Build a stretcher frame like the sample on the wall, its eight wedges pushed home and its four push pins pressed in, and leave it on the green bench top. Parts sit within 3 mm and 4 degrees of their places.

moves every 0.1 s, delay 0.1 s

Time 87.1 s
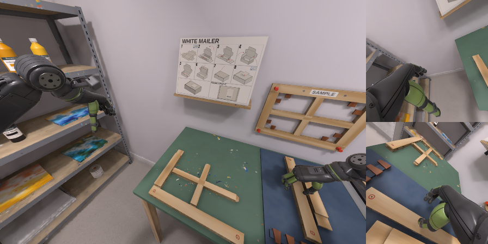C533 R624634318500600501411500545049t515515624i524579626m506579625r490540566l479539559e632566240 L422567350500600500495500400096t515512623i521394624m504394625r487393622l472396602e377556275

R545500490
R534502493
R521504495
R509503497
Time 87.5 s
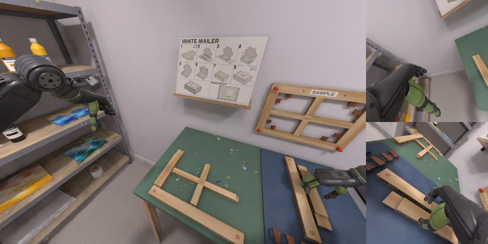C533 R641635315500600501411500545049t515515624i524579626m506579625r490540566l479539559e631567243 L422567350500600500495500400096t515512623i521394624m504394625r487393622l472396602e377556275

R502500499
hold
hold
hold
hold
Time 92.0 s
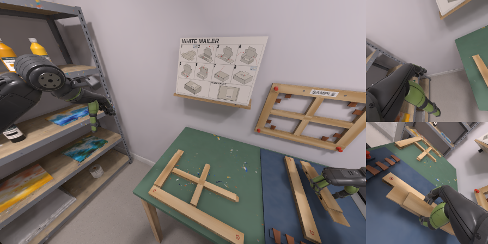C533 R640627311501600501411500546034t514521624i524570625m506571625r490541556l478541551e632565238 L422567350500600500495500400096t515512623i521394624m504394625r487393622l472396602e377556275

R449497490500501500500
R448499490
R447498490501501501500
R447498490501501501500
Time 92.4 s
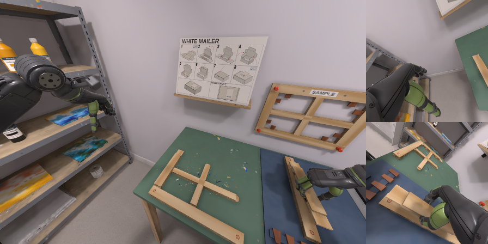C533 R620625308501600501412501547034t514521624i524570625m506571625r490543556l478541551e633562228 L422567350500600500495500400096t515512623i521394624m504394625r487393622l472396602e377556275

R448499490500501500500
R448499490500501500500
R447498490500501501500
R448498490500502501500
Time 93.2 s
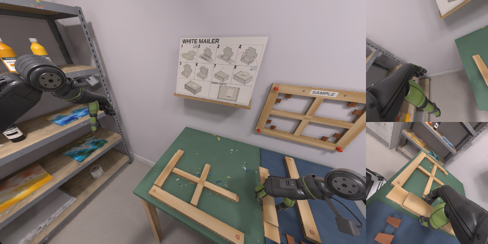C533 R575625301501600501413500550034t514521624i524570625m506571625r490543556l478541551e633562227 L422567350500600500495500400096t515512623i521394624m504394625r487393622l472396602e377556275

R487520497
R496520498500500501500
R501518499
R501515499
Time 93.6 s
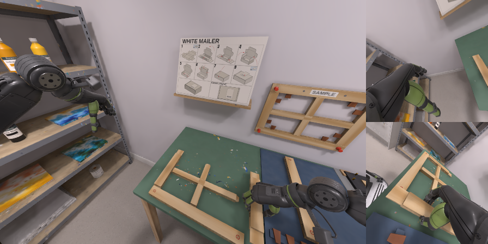C533 R568634300501600501414500551034t514521624i524570625m506571625r490543556l478541551e633565232 L422567350500600500495500400096t515512623i521394624m504394625r487393622l472396602e377556275

R500508499
hold
R500499499
hold
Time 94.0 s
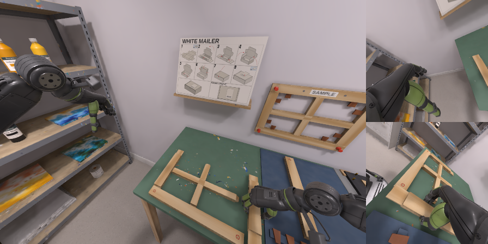C533 R568638300500600501414500551034t514521624i524570625m506571625r490543556l478541551e633566233 L422567350500600500495500400096t515512623i521394624m504394625r487393622l472396602e377556275

hold
hold
hold
R500501499
R499503498
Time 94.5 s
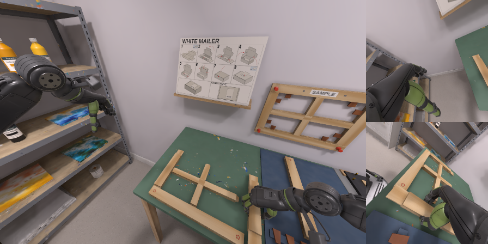C533 R568638300500600501414500551034t514521624i524570625m506571625r490543556l478541551e633566233 L422567350500600500495500400096t515512623i521394624m504394625r487393622l472396602e377556275

R499504498
R500505499
R500505499
R500504499
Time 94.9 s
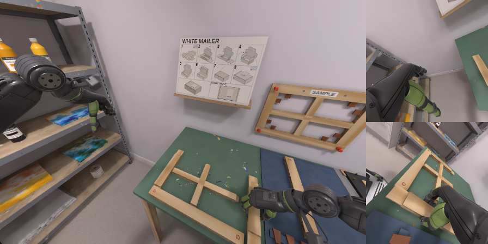C533 R568640299500600501414500551034t514521624i524570625m506571625r490543556l478541551e633566233 L422567350500600500495500400096t515512623i521394624m504394625r487393622l472396602e377556275

R500504499
R500504499
R500504499
R500505499
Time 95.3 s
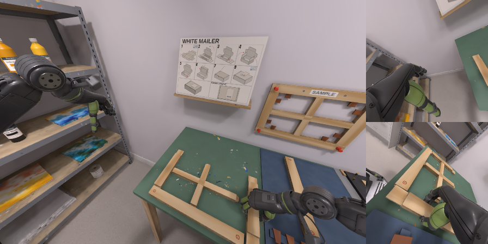C533 R568643299500600501414500551034t514521624i524570625m506571625r490543556l478541551e632567234 L422567350500600500495500400096t515512623i521394624m504394625r487393622l472396602e377556275

R500505499
R500504500
R499504500
R500498499
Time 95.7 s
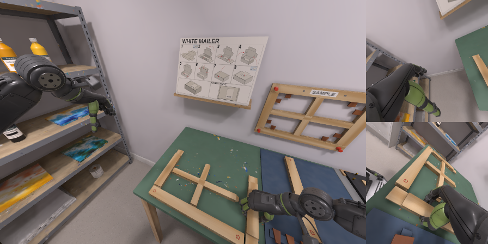C533 R568645300500600501414500551034t515521624i524570625m506571625r490543556l478541551e632568235 L422567350500600500495500400096t515512623i521394624m504394625r487393622l472396602e377556275

hold
hold
hold
hold
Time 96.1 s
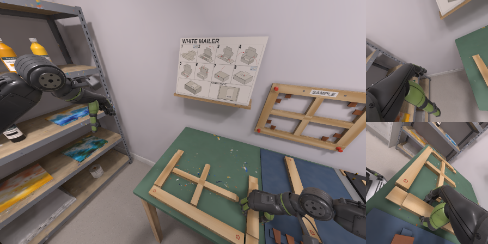C533 R568645299500600501414500551034t515520624i524570625m506571625r490543556l478541551e632568234 L422567350500600500495500400096t515512623i521394624m504394625r487393622l472396602e377556275

hold
R497499500
R495500502500499500500
R495500503
R494500503
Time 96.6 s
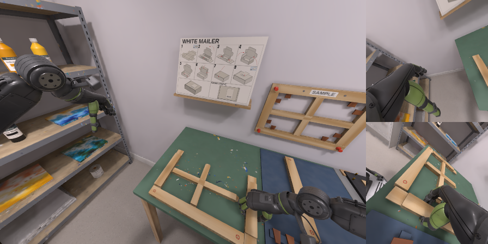C533 R567645300500600501413500550034t515520624i524569625m506571625r490543556l478541551e632568236 L422567350500600500495500400096t515512623i521394624m504394625r487393622l472396602e377556275

R491500504
R488500505t503523495i499489498m499491498
R488500505
R488500504
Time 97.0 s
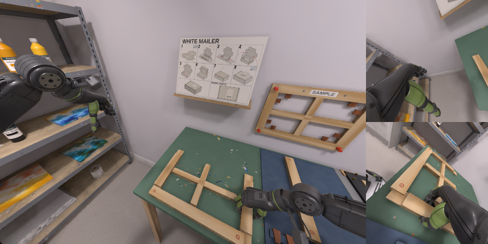C533 R563645303500600501413500550034t515520624i524570625m506570625r490543556l478541551e632570239 L422567350500600500495500400096t515512623i521394624m504394625r487393622l472396602e377556275

R490500503
R492500503
hold
hold
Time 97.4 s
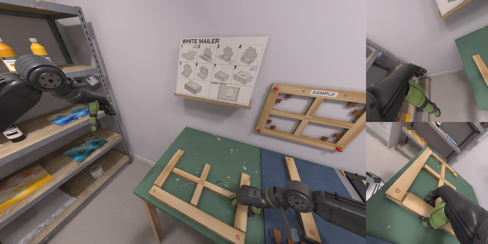C533 R559645304500600501413500550034t516520624i524570626m505570625r490543556l478541551e631573243 L422567350500600500495500400096t515512623i521394624m504394625r487393622l472396602e377556275

R500500499
hold
Rt501523494m500491497
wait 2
R500500499500498500500
R501500499500497500500
R501500499500497500500
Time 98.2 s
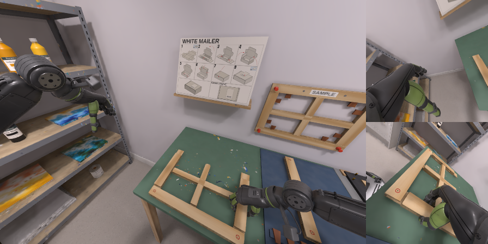C533 R559645304500600501412500548034t516521624i524570626m506570625r490543556l478541551e631573243 L422567350500600500495500400096t515512623i521394624m504394625r487393622l472396602e377556275

hold
Rt499523494i499488497
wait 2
Rt499512498i500494499m500496499
Rt501500500i499500500m500499500
Rt500498500i500502500m500502500
Rt500496500i500504500m500504500
Rt499494500i500509500m500507500r500499502l500499502
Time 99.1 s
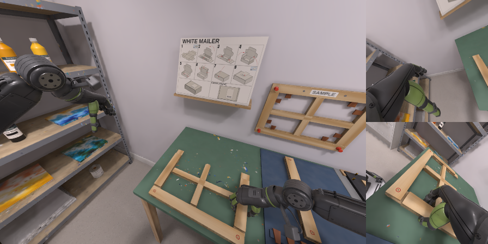C533 R559645304500600501412500547037t517519625i523572626m506572625r490543556l478541551e631573243 L422567350500600500495500400096t515512623i521394624m504394625r487393622l472396602e377556275

Ri500507500m500506500r500497503l500499504
Rt499498500i500504500r500498506l500499503
Rt499501500r500499504l501499505
Ri500499500m501500500l501499504
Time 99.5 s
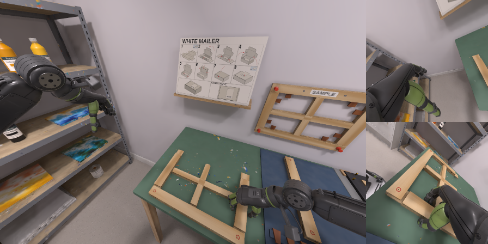C533 R559645304500600501412500547050t516514625i524579626m506578625r490540559l478540554e630573243 L422567350500600500495500400096t515512623i521394624m504394625r487393622l472396602e377556275

Rr500500502l501499504
Rr500500502
Rr500500502
R500495499r500500502
R500488499i500500499r500500502
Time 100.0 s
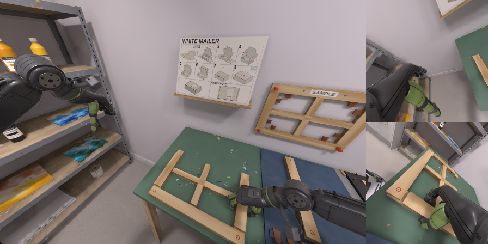C533 R559645304500600501412500547048t515515625i524579626m507578625r490540564l479539559e630573243 L422567350500600500495500400096t515512623i521394624m504394625r487393622l472396602e377556275

R500483499r500500502
R500482499
R500486499
hold
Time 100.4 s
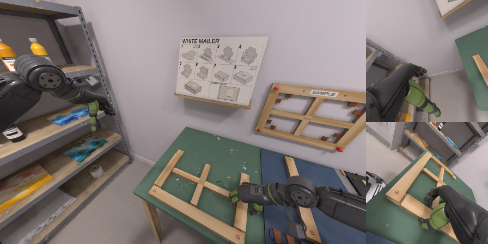C533 R559639304500600501412500547048t515515625i524578625m507578625r490540566l479539559e631571242 L422567350500600500495500400096t515512623i521394624m504394625r487393622l472396602e377556275

R500498500
hold
hold
hold
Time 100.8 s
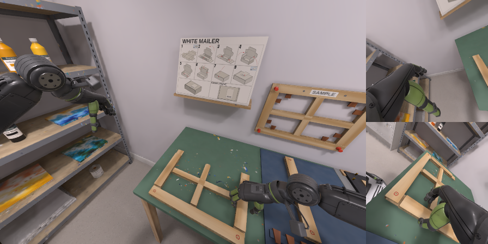C533 R559638304500600501412500547048t515515625i524579625m507578625r490540566l479539559e631571242 L422567350500600500495500400096t515512623i521394624m504394625r487393622l472396602e377556275

R506493500
R514487502
R528490505
R542497508
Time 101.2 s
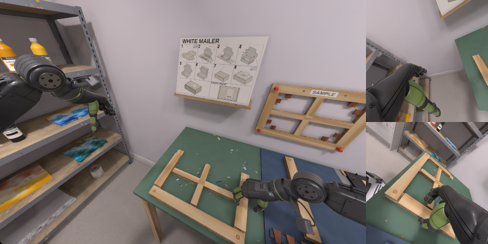C533 R563634305500600501411499547048t515515625i524579625m507578625r490540566l479539559e632569240 L422567350500600500495500400096t515512623i521394624m504394625r487393622l472396602e377556275

R549499509
R550499509
R550499510
R550500510500499499500
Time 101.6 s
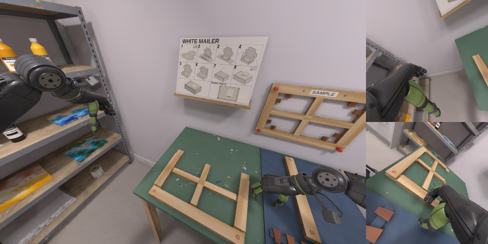C533 R584634309500600501412499547048t515515625i524579625m507578625r490540566l479539559e633566234 L422567350500600500495500400096t515512623i521394624m504394625r487393622l472396602e377556275

R550500510
R550499510
R550499510
R549499510
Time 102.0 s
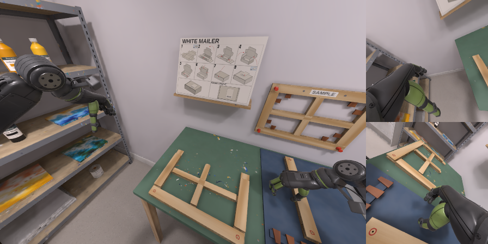C533 R607634314500600501411500546048t515515625i524579625m507578625r490540566l479539559e633565233 L422567350500600500495500400096t515512623i521394624m504394625r487393622l472396602e377556275

R547499509
R544500508
R533502507e497505515
R520505504e498502513
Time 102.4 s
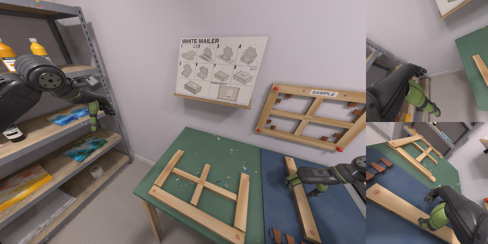C533 R626635318500600501411500546048t515515625i524579625m507578625r490540566l479539559e632568239 L422567350500600500495500400096t515512623i521394624m504394625r487393622l472396602e377556275

R509503501
hold
hold
hold
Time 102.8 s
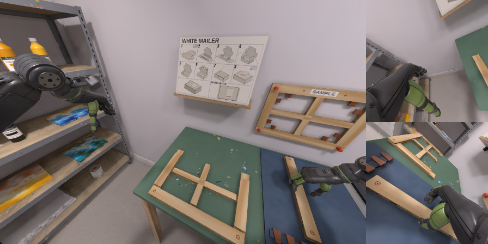C533 R630636318501600501411500546048t515515625i524579625m507578625r490540566l479539559e631569242 L422567350500600500495500400096t515512623i521394624m504394625r487393622l472396602e377556275

R499499499500499500500
hold
hold
hold
R499506500
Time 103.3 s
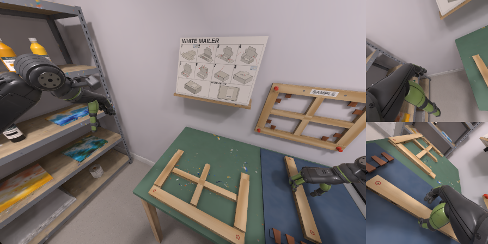C533 R630636318501600501411500545048t515515625i524579625m507578625r490540566l479539559e631569242 L422567350500600500495500400096t515512623i521394624m504394625r487393622l472396602e377556275

R499513500
R499516500
R499514500
R499507499
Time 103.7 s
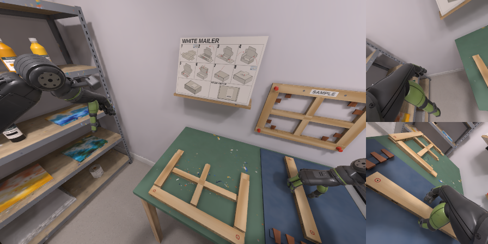C533 R630641319501600501411500545048t515515625i524579625m507578625r490540566l479539559e630570244 L422567350500600500495500400096t515512623i521394624m504394625r487393622l472396602e377556275

hold
hold
hold
R499499499500499500500t500505500i500495500m500495500
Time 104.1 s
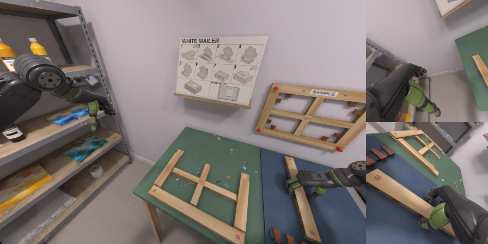C533 R630643319501600501411500545048t515515625i524579625m507578625r490540566l479539559e630571244 L422567350500600500495500400096t515512623i521394624m504394625r487393622l472396602e377556275

hold
Rt500505500m500495500
Rt500505500i500496500m500495500
Rt500499500i500496500m500495500
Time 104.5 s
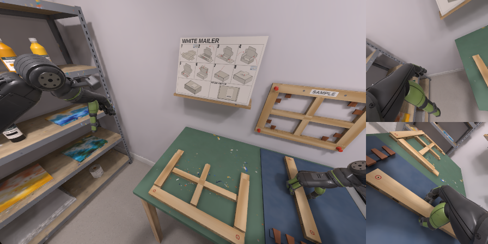C533 R630643319501600501410500544039t515519625i524574625m507573625r490540566l479539559e630571244 L422567350500600500495500400096t515512623i521394624m504394625r487393622l472396602e377556275

Rt500499500m499500500
Rt500506499i500499500m500498499
Rt501517497i500497499m500495498r500500498l500501498
R500497500t502524495i499493499m500490497r500500497l501500497
R500489500t502523494i499491498m499489496l501500497
R499479499i499489498m499487496r500500497l501500498
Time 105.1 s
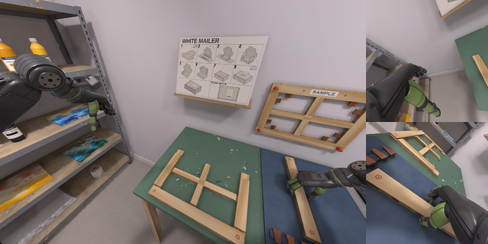C533 R630643319501600501410500544035t515522624i524572625m507572625r490540564l479540558e630571244 L422567350500600500495500400096t515512623i521394624m504394625r487393622l472396602e377556275

R499472499r500500497l500500498
R497469501500501500500l500500498
R490470505500504500500r500500497l500500498
R482472510500508500500
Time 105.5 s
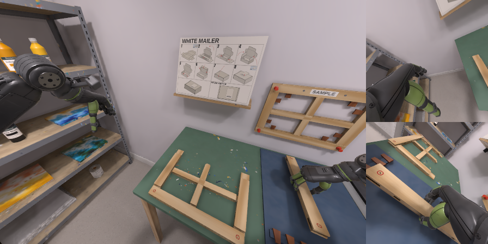C533 R630633319501600501411500545034t516522624i524572625m506572626r490540561l479539555e631568242 L422567350500600500495500400096t515512623i521394624m504394625r487393622l472396602e377556275

R471481516500513500500t501522494r500501497l500501498
R464490521500517500500
R461495523500518500500
R461497522500518500500r499501498l500501499
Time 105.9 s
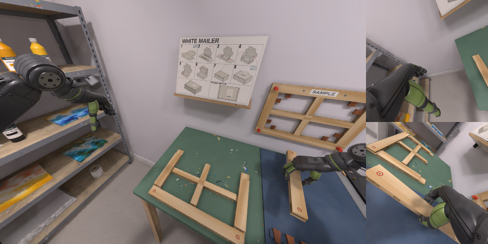C533 R619625326501600500420500560034t516522624i524572625m506571626r490541558l479540553e631567241 L422567350500600500495500400096t515512623i521394624m504394625r487393622l472396602e377556275

R464498521500517501500
R466499519500516501500
R469499517500515500500r500502499l500501499e497499513
R470499516500514500500
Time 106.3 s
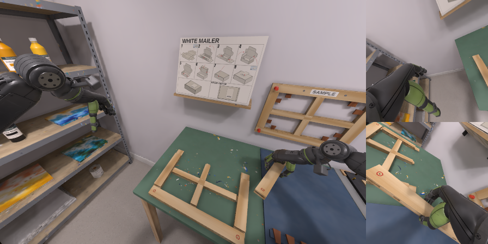C533 R603625336500600500438500578034t516522624i524572625m506571626r490542556l478541552e631568245 L422567350500600500495500400096t515512623i521394624m504394625r487393622l472396602e377556275

R473498516500514500500
R473499515500513500500
R474498515500513500500
R474498515500513501500
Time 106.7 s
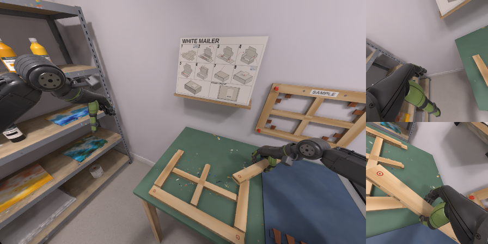C533 R591625343500600499455500589034t515522624i524572625m506571626r490543556l478542551e629568252 L422567350500600500495500400096t515512623i521394624m504394625r487393622l472396602e377556275

R473498515500513501500
R471499517500514500500
R468499518501515500500
R466498519501516500500
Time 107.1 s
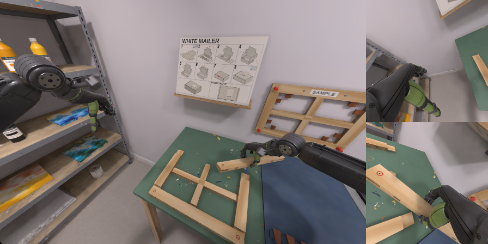C533 R579625350498600499474501596034t515522624i524572625m506571626r490543556l478542551e624570262 L422567350500600500495500400096t515512623i521394624m504394625r487393622l472396602e377556275

R465498520500517500500
R462498522500519500500e471503539
R459499524500520501500
R458499525501521501500
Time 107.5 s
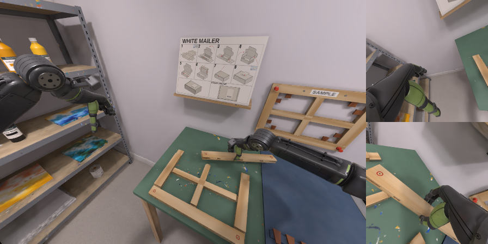C533 R564625360498600500499500600034t515522624i524572625m506571626r490543556l478542551e615573276 L422567349500600500495500400096t515512623i521394624m504394625r487393622l472396602e377556274

R457499525501521500500
R457500525500520500500
R461503522500519500500
R467508518501516500500
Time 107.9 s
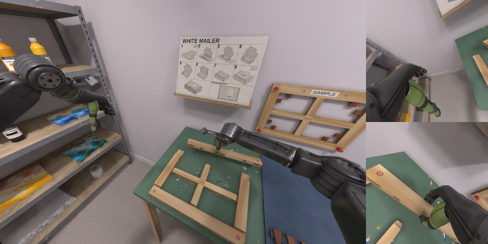C533 R545625371497600501529500596034t515522624i524572625m506571626r490543556l478542551e595575293 L422567349500600500495500400096t515512623i521394624m504394625r487393622l472396602e377556274

R480514511501510500500e468505513
R493518504
R501518500500501500500
R501516498
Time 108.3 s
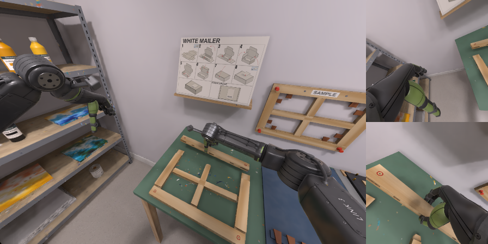C533 R536631377497600502544500590034t515522624i524572625m506571626r490543556l478542551e582578299 L423567349500600500495500400096t515512623i521394624m504394625r487393622l472396602e378556274

R501509498
hold
hold
hold
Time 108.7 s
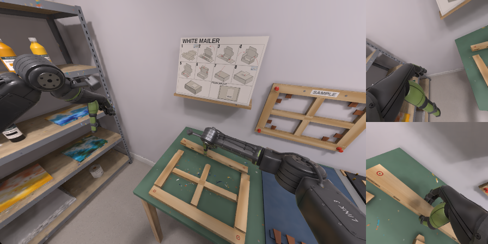C533 R536636377497600502545500590034t515522624i524572625m506571626r490543556l478542551e580581299 L422567349500600500495500400096t515512623i521394624m504394625r487393622l472396602e377556274

hold
hold
hold
R502498499
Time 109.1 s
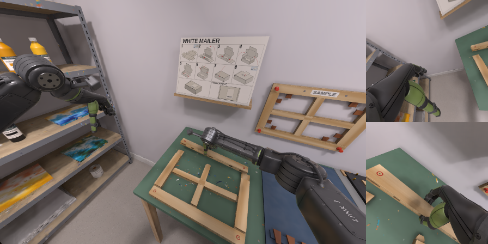C533 R536636377497600502544500590034t515522624i524572625m506571626r490543556l478542551e581581299 L422567349500600500495500400096t515512623i521394624m504394625r487393622l472396602e377556274

hold
hold
hold
R501500499
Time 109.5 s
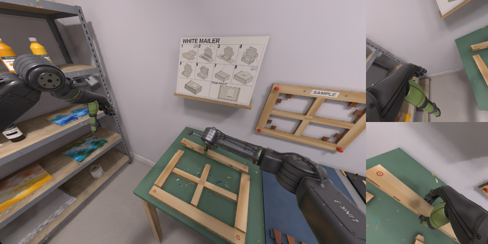C533 R536636377497600502544500590034t515522624i524572625m506571626r490543556l478542551e581581299 L422567349500600500495500400096t515512623i521394624m504394625r487393622l472396602e377556274

R501502500
R501504500500499500500
R501504499
R501504499
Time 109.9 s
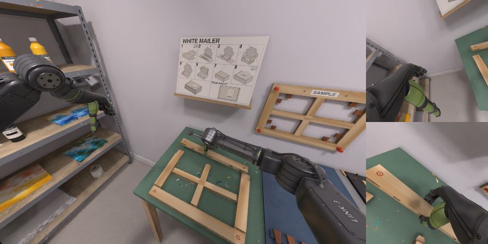C533 R536637378497600502544500590034t515522624i524572625m506571626r490543556l478542551e581581299 L422567349500600500495500400096t515512623i521394624m504394625r487393622l472396602e377556274

R501504499500499500500
R501504499
R501504499
R501504499
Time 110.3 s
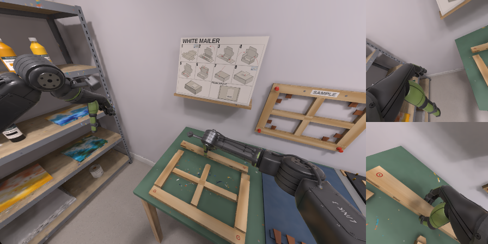C533 R536640378497600501543500590034t515522624i524572625m506571626r490543556l478542551e580582298 L422567349500600500495500400096t515512623i521394624m504394625r487393622l472396602e377556274

R501504499
R501504499
R500504499
R500504499
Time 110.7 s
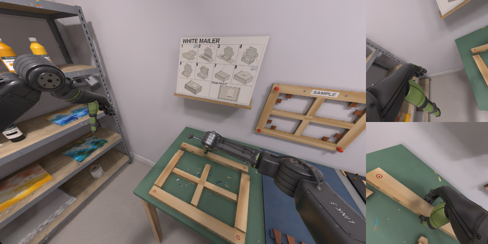C533 R536642378497600501543500590034t515522624i524572625m506571626r490543556l478542551e580584298 L422567349500600500495500400096t515512623i521394624m504394625r487393622l472396602e377556274

R501504499
R501504499
R501504499
R501504499
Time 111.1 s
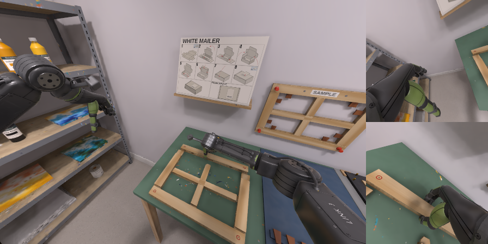C533 R536644378497600501543500590034t515522624i524572625m506571625r490543556l478542551e579585298 L422567349500600500495500400096t515512623i521394624m504394625r487393622l472396602e377556274

R501498499
hold
hold
hold
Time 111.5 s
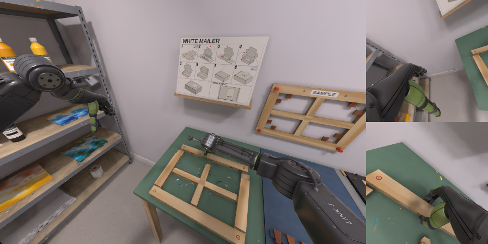C533 R536645378497600501543500590034t515522624i524571625m506571625r490543556l478542551e579585298 L422567349500600500495500400096t515512623i521394624m504394625r487393622l472396602e377556274

hold
hold
R500499496
R499499494
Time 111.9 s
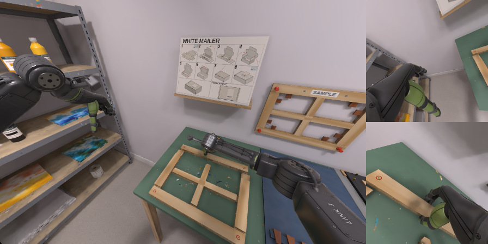C533 R536645378497600501543500590034t515522624i524571625m506571625r490543556l478542551e579585298 L422567349500600500495500400096t515512623i521394624m504394625r487393622l472396602e377556274

R498499493
R497499492
R496500490
R495499487
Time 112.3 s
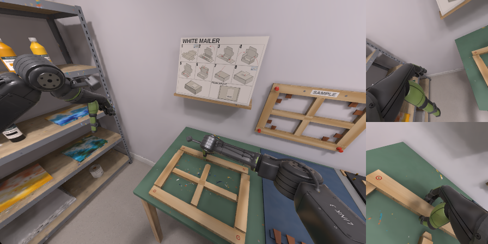C533 R535645375497600502543500590034t515522624i524571625m506571625r490543556l478542551e580585298 L422567349500600500495500400096t515512623i521394624m504394625r487393622l472396602e377556274

R495499486
R495499487
R496499489
R497499491
